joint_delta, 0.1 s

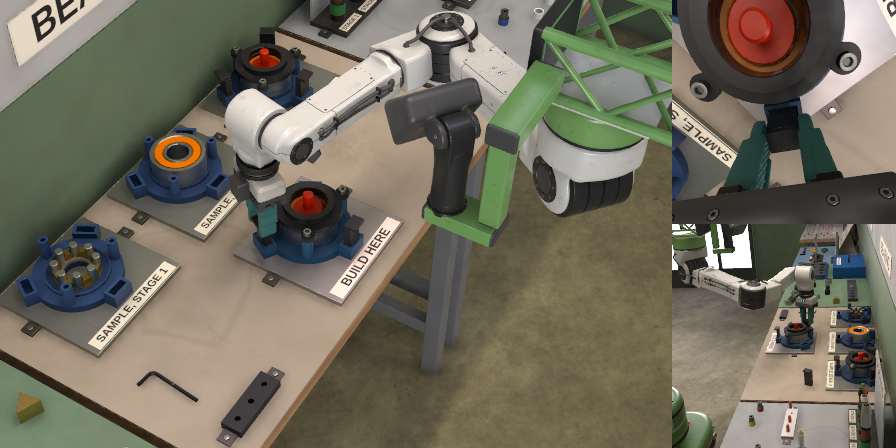R joints 40 82 -94 117 81 -89 17, 808 90 71, 0 0 -100, -87 50 0, 30. Torso joints 406. Base. Camera 91 1066 1364, 35 -59 -73, -86 -51 0

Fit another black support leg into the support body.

R502498498501497501500494 B500500500
